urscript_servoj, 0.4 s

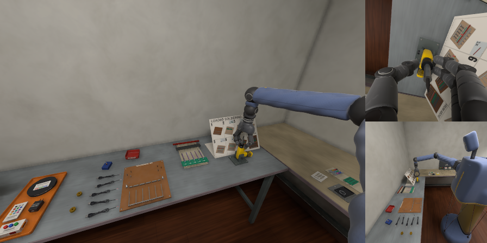R joints 110 63 -116 84 -82 9 96, 765 -643 951, 0 1 -100, 97 23 0, 32, tips 0 -28 177, 15 27 178, -15 26 178. Torso joints 678. Base. Head -16 27. Camera 144 -34 1523, 86 -24 -46, -27 -96 0
servoj([1.9134, 1.1032, -2.0258, 1.4681, -1.4356, 0.1641, 1.6814])
rq_move(201)
set_thumb([0.000, -0.028, 0.177])
set_index([0.015, 0.027, 0.178])
set_middle([-0.015, 0.026, 0.178])
set_torso([0.678])
set_base([0.000, 0.000, 0.0000])
set_head([-0.2766, 0.4688])

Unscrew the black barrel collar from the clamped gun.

servoj([1.8819, 1.1082, -1.9743, 1.4676, -1.4564, 0.1450, 2.4801])
rq_move(200)
set_middle([-0.015, 0.027, 0.178])
set_torso([0.677])
set_base([0.000, 0.000, -0.0002])
